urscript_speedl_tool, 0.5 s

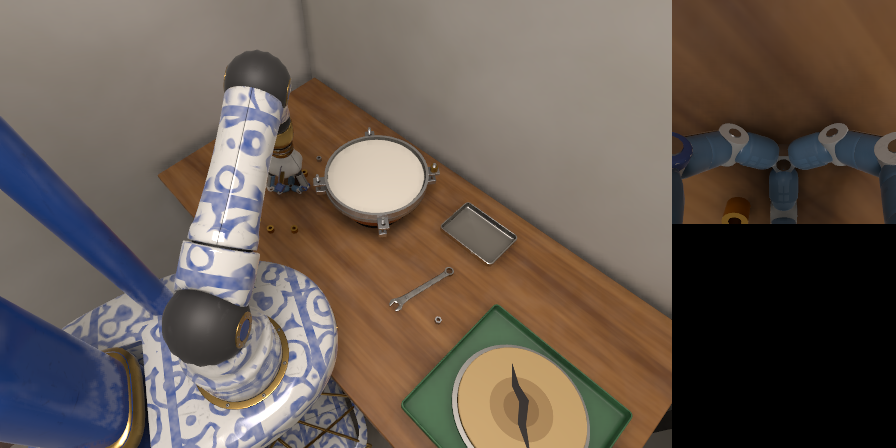R -186 880 705, -1 100 -1, -85 0 53, 9, tips 0 -12 131, 11 6 131, -11 6 132. Base. Camera 1642, -6 83 55, 100 7 0

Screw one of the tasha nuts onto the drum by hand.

speedl(in_tool([-0.004, -0.004, -0.063, 0.00, 0.00, -0.03]), a=5)
rq_move(255)
set_thumb([0.000, 0.000, 0.000])
set_index([0.000, 0.000, 0.000])
set_middle([0.000, 0.000, 0.000])
set_base([0.000, 0.000, 0.000])
